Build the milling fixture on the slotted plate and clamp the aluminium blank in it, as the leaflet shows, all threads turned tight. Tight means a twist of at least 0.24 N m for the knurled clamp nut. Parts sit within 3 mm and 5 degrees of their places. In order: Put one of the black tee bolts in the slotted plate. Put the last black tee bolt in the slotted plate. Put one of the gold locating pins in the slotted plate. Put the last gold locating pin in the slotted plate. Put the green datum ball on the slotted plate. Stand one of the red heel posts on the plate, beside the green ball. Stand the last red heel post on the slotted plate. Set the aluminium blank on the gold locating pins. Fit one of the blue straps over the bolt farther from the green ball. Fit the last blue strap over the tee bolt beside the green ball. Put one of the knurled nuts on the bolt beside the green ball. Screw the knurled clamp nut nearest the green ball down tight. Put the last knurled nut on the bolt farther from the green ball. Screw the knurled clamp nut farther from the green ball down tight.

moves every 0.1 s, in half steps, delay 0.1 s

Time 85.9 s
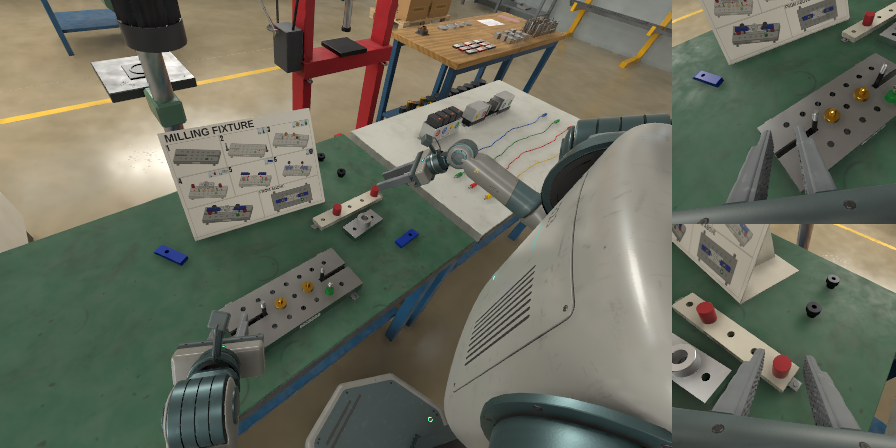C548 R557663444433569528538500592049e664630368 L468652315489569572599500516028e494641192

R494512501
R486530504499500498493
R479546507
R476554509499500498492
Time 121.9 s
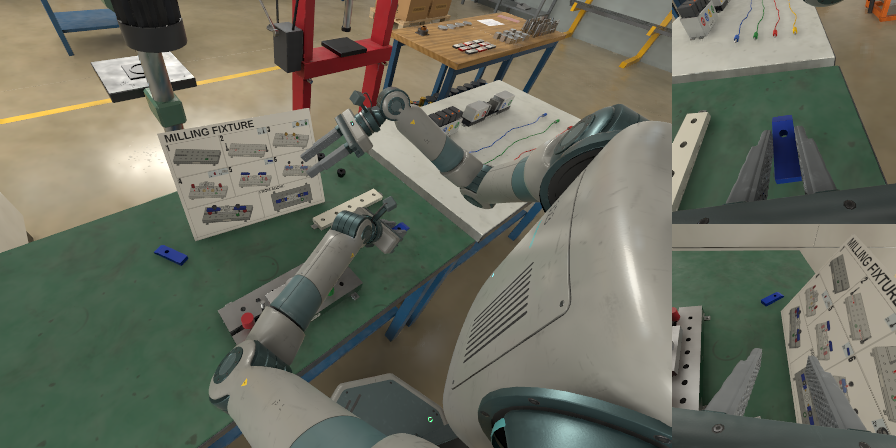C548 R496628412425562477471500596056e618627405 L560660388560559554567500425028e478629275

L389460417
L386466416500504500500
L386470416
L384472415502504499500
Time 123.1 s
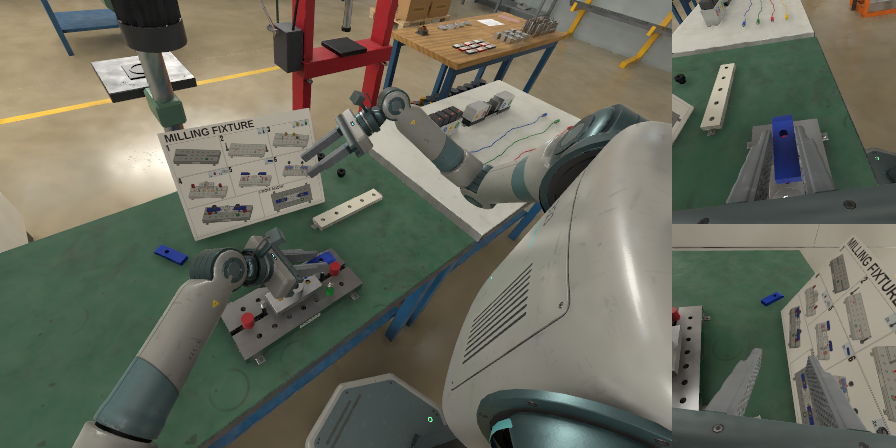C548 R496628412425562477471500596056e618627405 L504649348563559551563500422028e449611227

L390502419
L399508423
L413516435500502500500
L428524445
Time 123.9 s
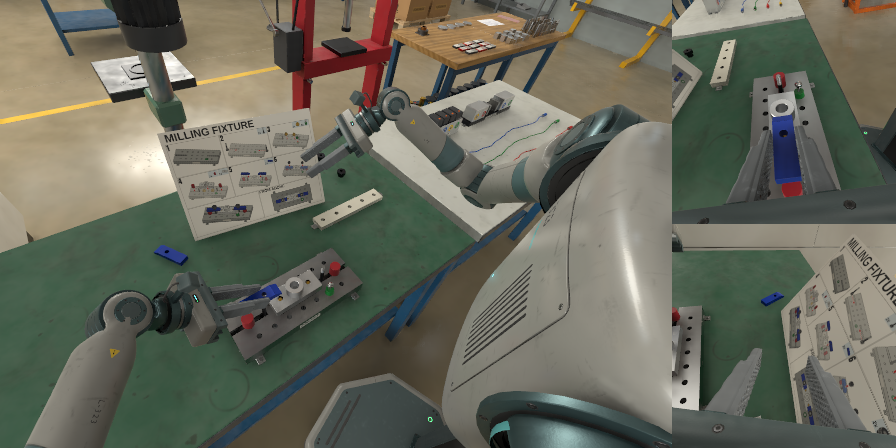C548 R496628412425562477471500596056e618627405 L478655329564559550561500421028e448608211

hold
hold
hold
L501500497
L501502497
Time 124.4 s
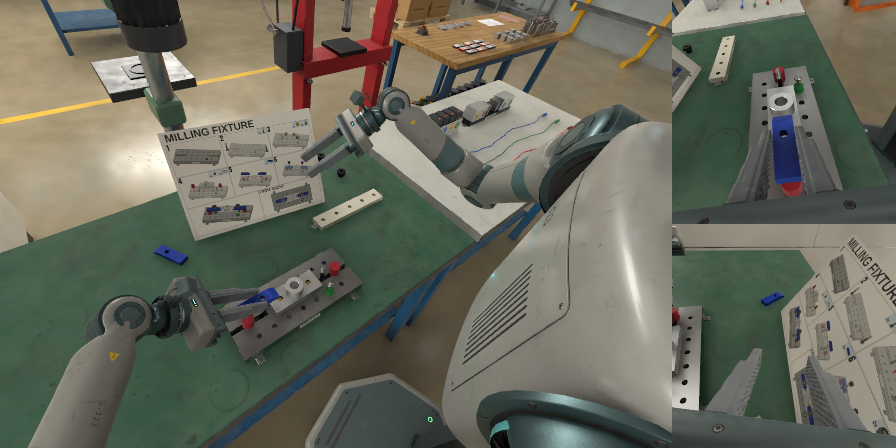C548 R496628412425562477471500596056e618627405 L478656329564559549561500421028e449608211

L501506497
L501508497
L501508497
L501508497
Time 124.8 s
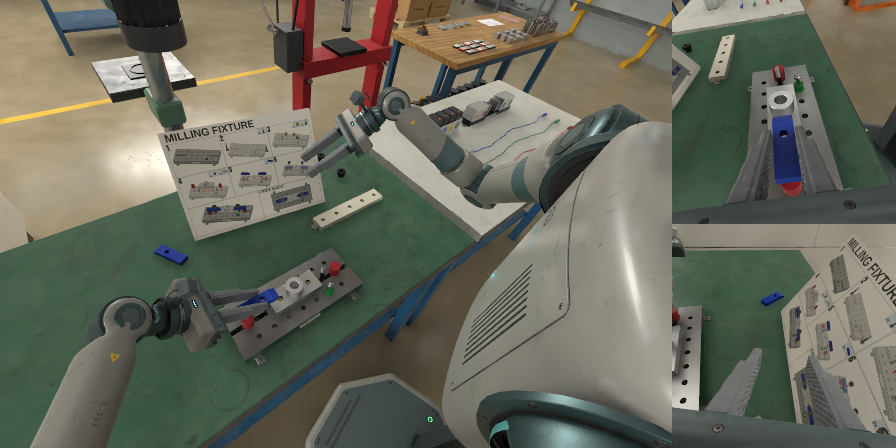C548 R496628412425562477471500596056e618627405 L478657329564559549561500421028e449609211

hold
hold
hold
L502498499
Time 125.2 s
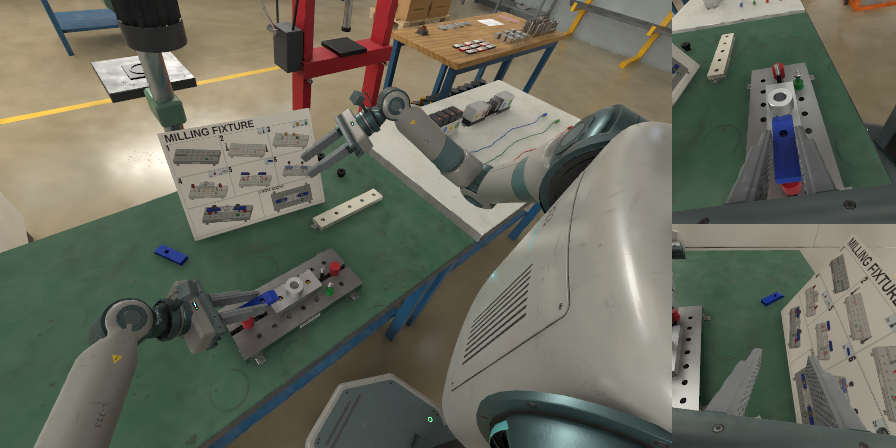C548 R496628412425562477471500596056e618627405 L478659329564559549561500421028e449609211

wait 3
L501510497
L501522497
L501532497
L501532497
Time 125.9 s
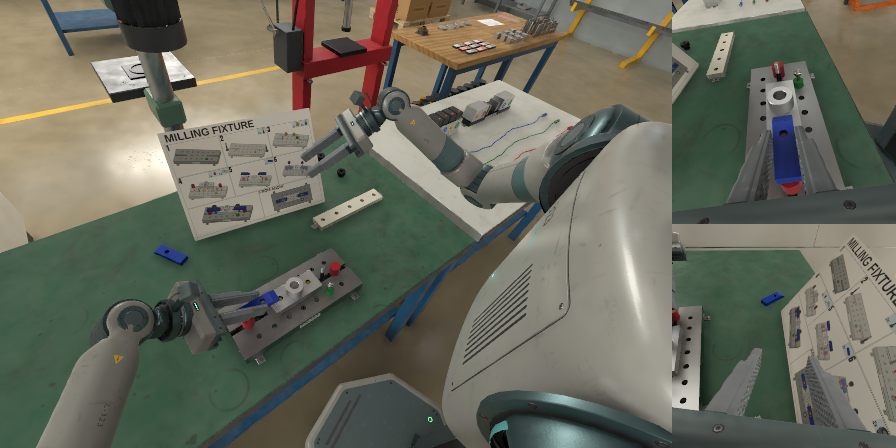C548 R496628412425562477471500596056e618627405 L478661328564559549561500421028e450611212

L502524499
L502514499500500500510
L501506497500500500507
L501500497
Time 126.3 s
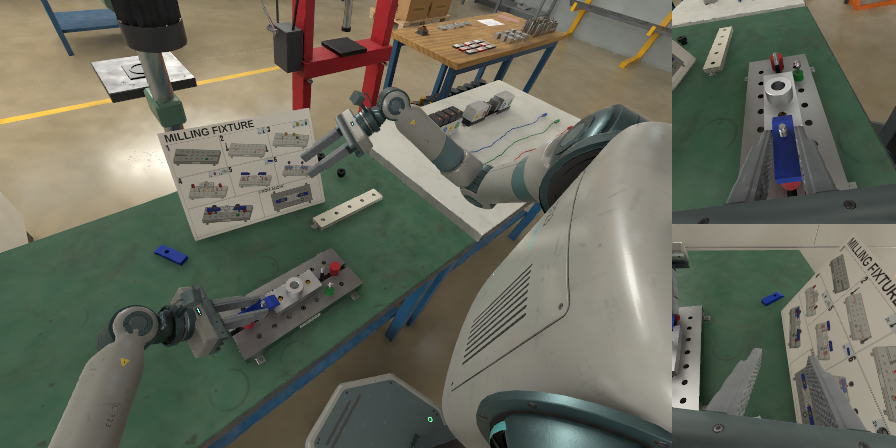C548 R496628412425562477471500596056e618627405 L478665329564559550561500421038e451612213

hold
hold
hold
R487504491501504497500 L501482497e492488502
R467514482502508495500e461516492 L499460498e485480496
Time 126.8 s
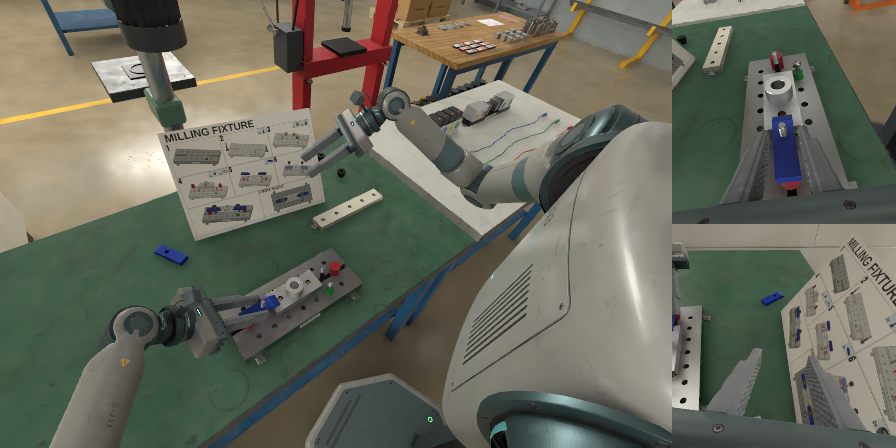C548 R495628412425562477471500596056e618627405 L478665329564559549561500421035e451612212

R443526471503512492500e433526485 L489434496500492500500e481468482
R422534461503518488500e410532478 L478416495500484500500e480460467
R406540453502522486500 L463404491500472500500
R393546446503526483500 L451400490500462500500
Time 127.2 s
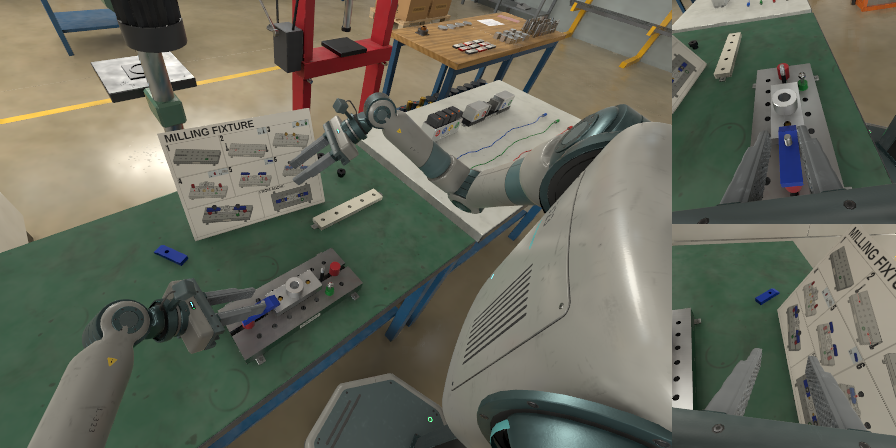C548 R484634407427567484479500598056e605632402 L474653328560559554567500426035e448606208

R388550444503526483500 L443402487500456500500
R387550442503528483500 L440404488500454500500
R387552442503528483500e359522437 L439410486500454500500
R387552442502528481500e358516431 L440412488500454500500
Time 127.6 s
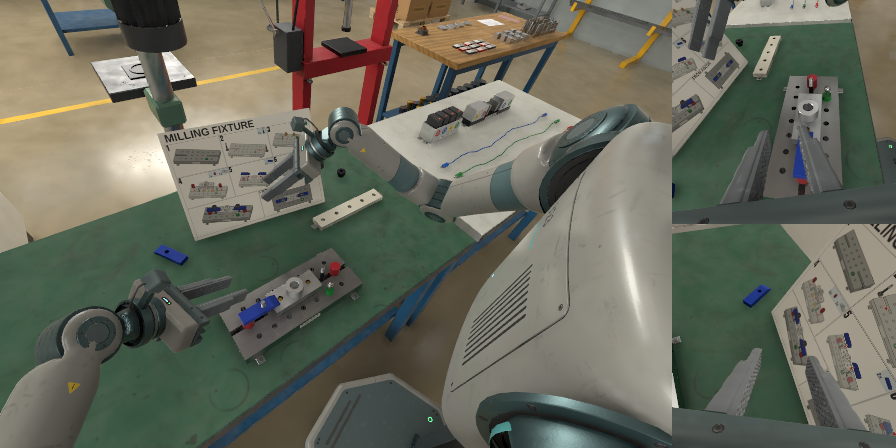C548 R465643397433574496495500600056e584636394 L465638326544560567584500445035e446597197

R387552442501528482500e359508428 L439414486500454500500
R387550442501528482500e364494430 L439416486500454500500
R386550440499528483500e373474455 L438416485498454501500
R389550441499526483500e378452479 L438418485498454501500
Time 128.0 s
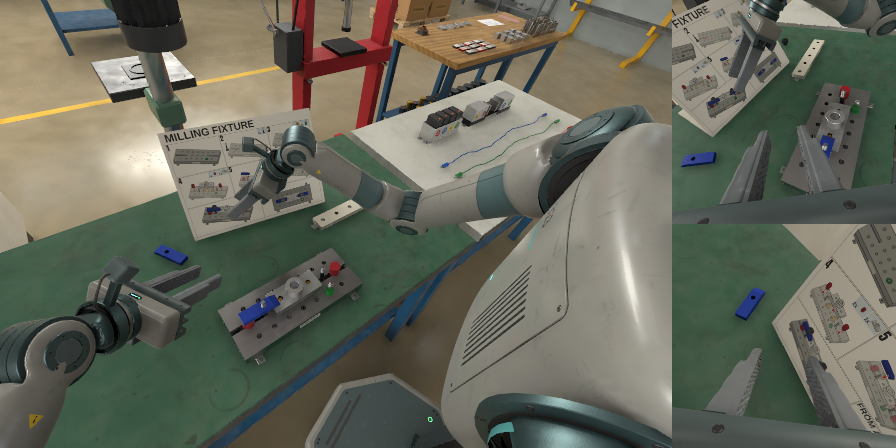C548 R446652388441581506510500599056e562636383 L454624324525561576595500469035e446588188

R390552443498526481500e379434496 L439418486500452500500
R393552444496526482500e376420498 L439420486500452500500
R396550447497526484500e376412493 L443426487500456500500
R404546450495526485497e381406485 L447432485500460500500
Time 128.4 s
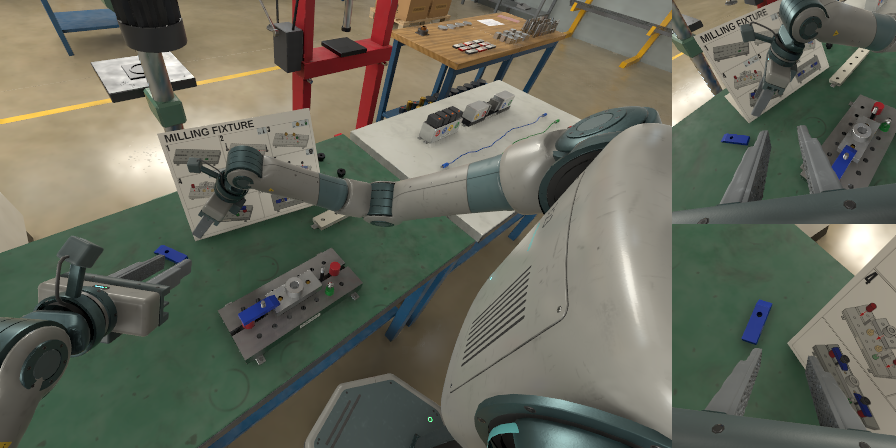C548 R428660378451586513525500597056e542625382 L443611321504561579600500495035e445581184

R416540457494522487497e391410480 L457444487498466501500
R431532466495518489500e405416476 L469456490498474501500
R446526474497514493500e422428474 L482472495500484500500
R460518481497512495500e438440476 L493484499500492500500
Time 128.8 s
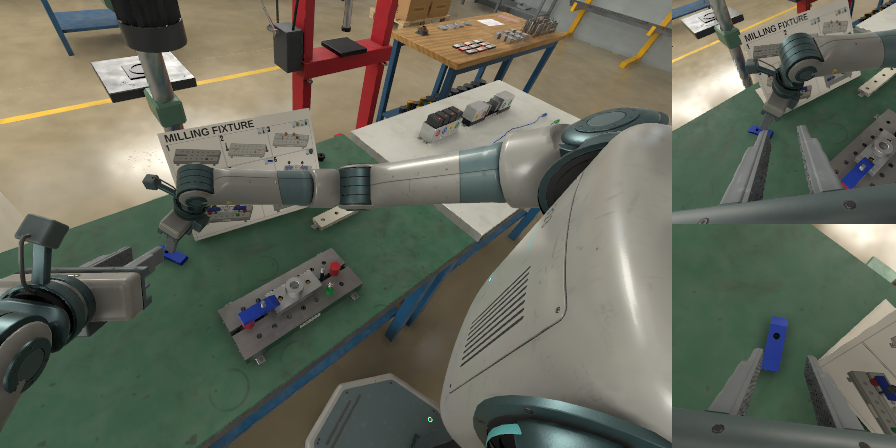C548 R414667371459590516535499593053e526611378 L437604319491562578599500511035e445578183

R477510489
R490504493497504499500
R499500498
hold
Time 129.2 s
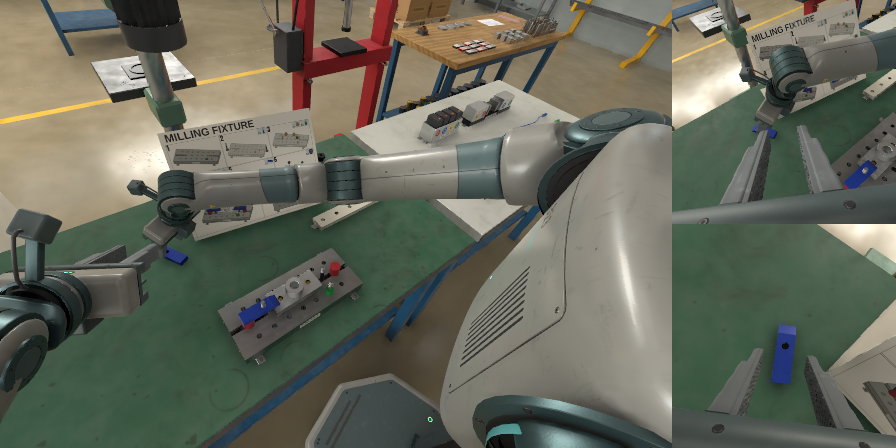C548 R411668369461591517539500592053e521607376 L436603319491561578599500512035e444578183

hold
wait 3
R503498503 L505498502
L508498503
hold
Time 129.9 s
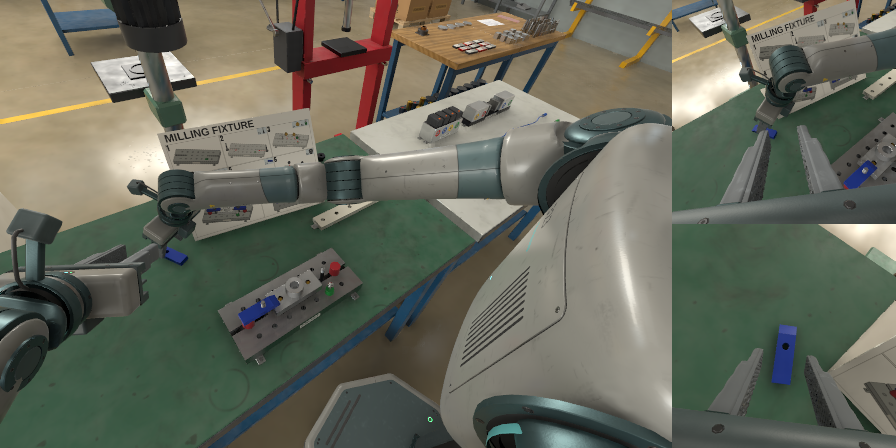C548 R411668370461591516539500592053e521606377 L436603319491561578599500512035e444578184

hold
hold
hold
R497512503500500500496e491488495
R491530509500500500489e482482491 L503498501
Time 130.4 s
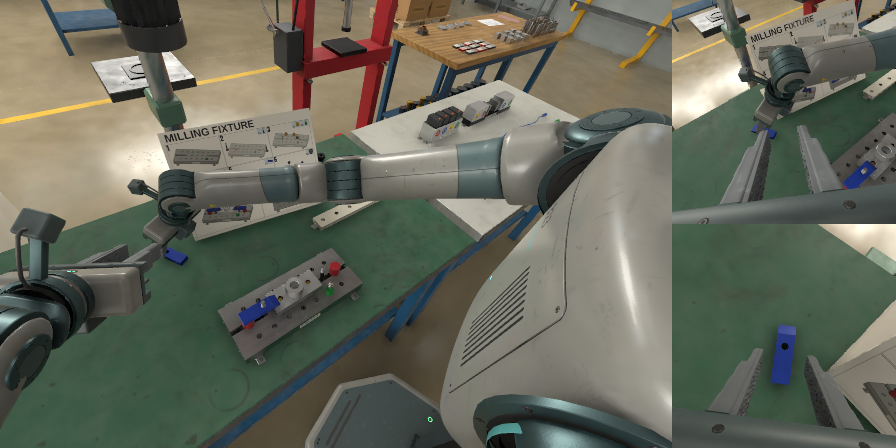C548 R411669370461591516539500592053e521606377 L437603320491561578599500512035e444578184

R485546511e477484478
R484554512500500500483
R486550509
R489540505
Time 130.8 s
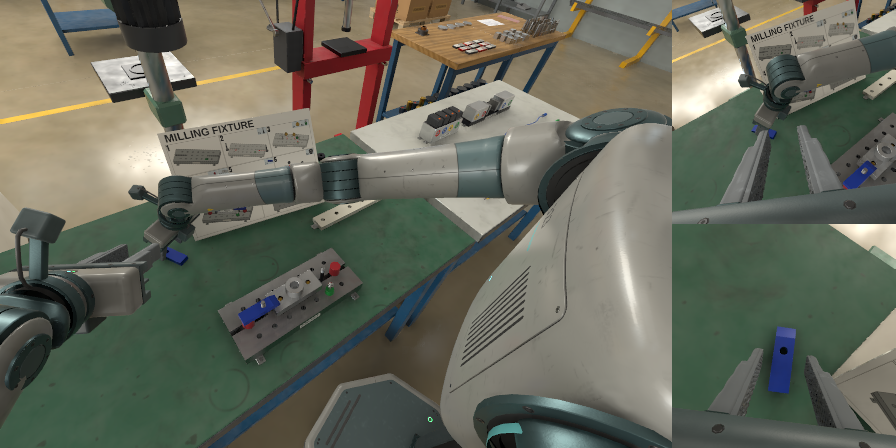C548 R408676371461591516539500592039e518604373 L437603320491562578599500512035e444578184

R495524504 L504498500
R500512500
R503504501
hold
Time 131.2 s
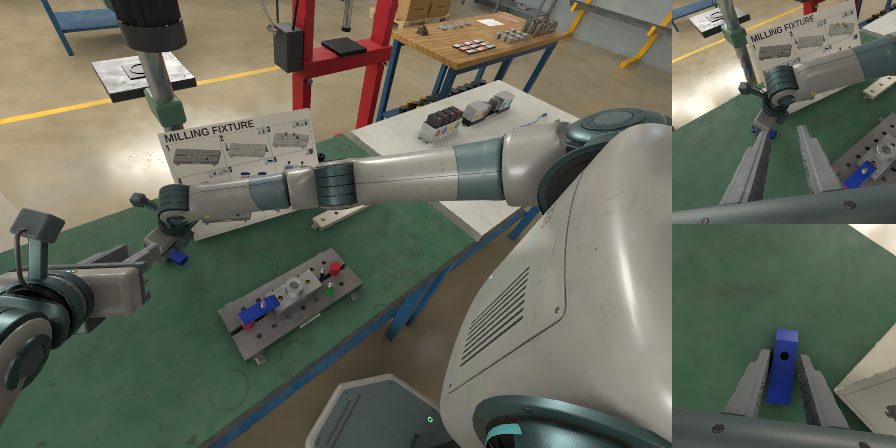C548 R407681372461591516539500592036e517605370 L437603320491561578599500512035e444578184

hold
R504496500500500500464
hold
hold
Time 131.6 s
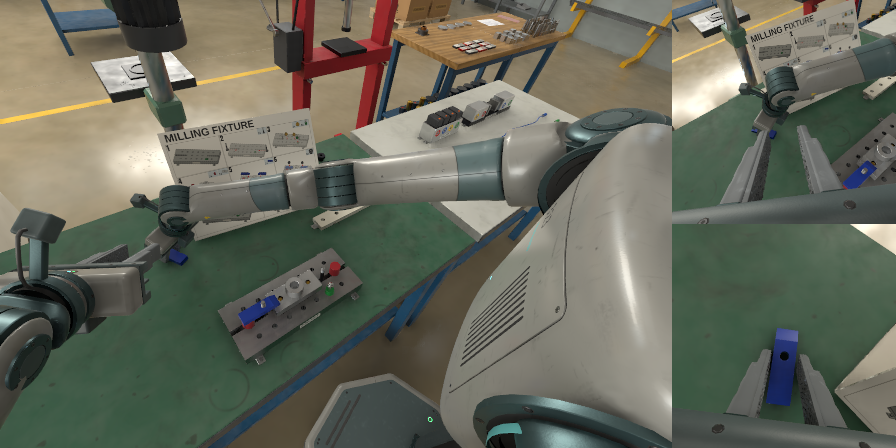C548 R407681372461591516539500592028e517605370 L437603320491562578599500512035e444578184

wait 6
R504494500
hold
hold
hold
R506478499
R514460498501498502500
